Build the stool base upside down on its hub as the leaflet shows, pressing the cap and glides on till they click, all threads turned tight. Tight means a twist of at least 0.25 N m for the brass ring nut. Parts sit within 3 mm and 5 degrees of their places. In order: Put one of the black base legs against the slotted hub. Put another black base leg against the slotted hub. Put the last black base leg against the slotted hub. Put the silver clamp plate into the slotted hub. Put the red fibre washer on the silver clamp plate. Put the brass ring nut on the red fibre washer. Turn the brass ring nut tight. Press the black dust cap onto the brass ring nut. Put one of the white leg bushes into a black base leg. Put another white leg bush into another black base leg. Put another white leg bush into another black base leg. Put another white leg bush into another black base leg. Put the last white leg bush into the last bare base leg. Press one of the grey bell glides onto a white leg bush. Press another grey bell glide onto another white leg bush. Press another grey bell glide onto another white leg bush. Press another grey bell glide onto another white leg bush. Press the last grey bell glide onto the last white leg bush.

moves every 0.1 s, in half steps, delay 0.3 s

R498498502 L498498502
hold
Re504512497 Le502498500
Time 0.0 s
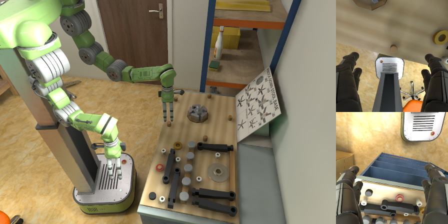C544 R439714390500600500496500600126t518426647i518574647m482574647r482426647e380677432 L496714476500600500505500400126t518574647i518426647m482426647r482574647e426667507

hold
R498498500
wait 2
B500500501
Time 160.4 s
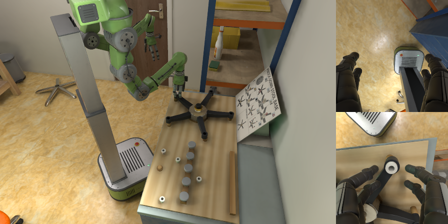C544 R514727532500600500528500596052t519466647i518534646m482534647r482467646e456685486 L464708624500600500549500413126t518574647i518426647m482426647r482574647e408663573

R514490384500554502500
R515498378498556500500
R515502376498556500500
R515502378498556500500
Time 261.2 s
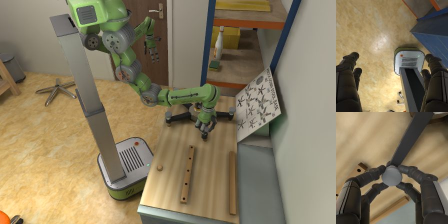C544 R547723446502600499581499558021t519482644i518519645m482514644r482486644e475681469 L463713624500600500548500412126t518574647i518426647m482426647r482574647e407668575

R500502500500500502500
hold
hold
hold
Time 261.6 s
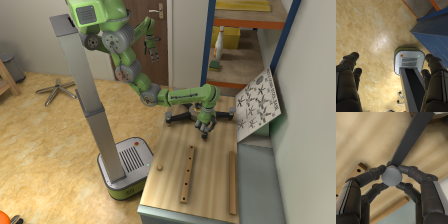C544 R547723446502600500581499558021t520482645i518519645m482514643r482486644e475681469 L463713624500600500548500412126t518574647i518426647m482426647r482574647e407668575

hold
R496502501t499527486i500460477m500467480r500535478
R496502501500500502500t499514495i500479492m500483493r500518492
R496500501t499500500i500499500m500499500r500501500
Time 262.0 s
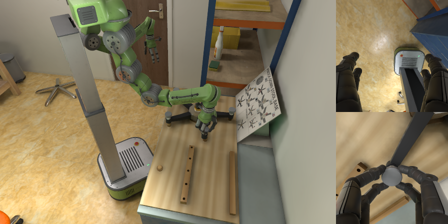C544 R547723446501600500581499558021t520482645i518519645m482514643r482486644e476681469 L463713624500600500548500412126t518574647i518426647m482426647r482574647e407668574

R496502501t500499500i500501500m500501500r500499500
Rt500499500i500501500m500501500r500499500
Rt500499500i500501500m500501500r500499500
R494498501t499498500i500502500m500502500r500498500
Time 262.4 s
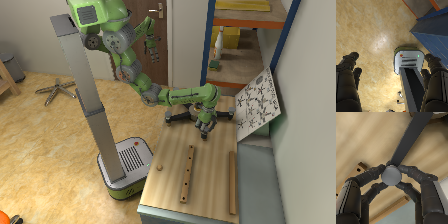C544 R547723446500600500581500558024t520480645i518521645m482515644r482485645e476681469 L464713624500600500548500412126t518574647i518426647m482426647r482574647e407668574

R496476501t499489500i500509500m500514501r500485501 L498500500
R498452500t498480501i500518501m500524502r500475502
R496434501t499478501i500520501m500526502r500475502
R492430503t499488501i500513501m500516501r500485501
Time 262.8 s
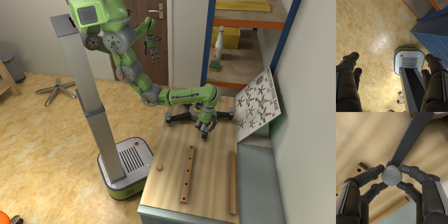C544 R546722446500600500581500558030t520477645i518524646m482517644r482483644e476680469 L464713624500600500548500412126t518574647i518426647m482426647r482574647e407668574

R488448504t500497500
R483474505i500501500m500501500
Re488482504 Le500502500
R494496501
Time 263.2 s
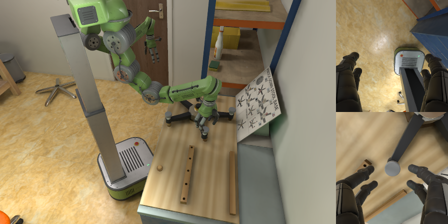C544 R546709446501600500581500558070t519456647i518542647m482542646r482458647e477674468 L464713624500600500548500412126t518574647i518426647m482426647r482574647e407668574

R498498500
hold
hold
hold
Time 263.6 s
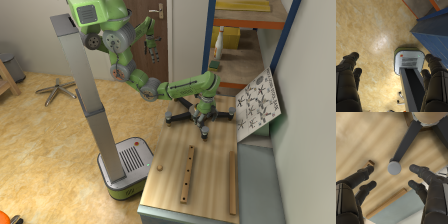C544 R544707447500600500581500558069t519457646i518543647m482543646r482457647e475672469 L463713624500600500548500412126t518574647i518426647m482426647r482574647e407668575

hold
hold
hold
hold
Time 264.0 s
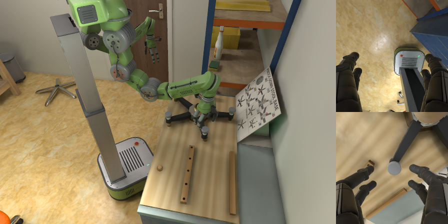C544 R544707447500600500581500558069t519457646i518543647m482543646r482457647e475672469 L464713624500600500548500412126t518574647i518426647m482426647r482574647e407668574

hold
hold
hold
hold
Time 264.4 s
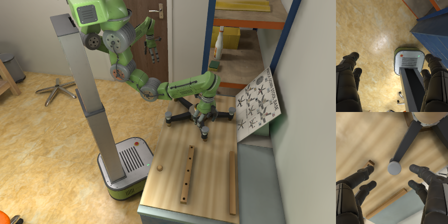C544 R544707447500600500581500558069t519457646i518543647m482543646r482457647e475672469 L464713624500600500548500412126t518574647i518426647m482426647r482574647e407668574

hold
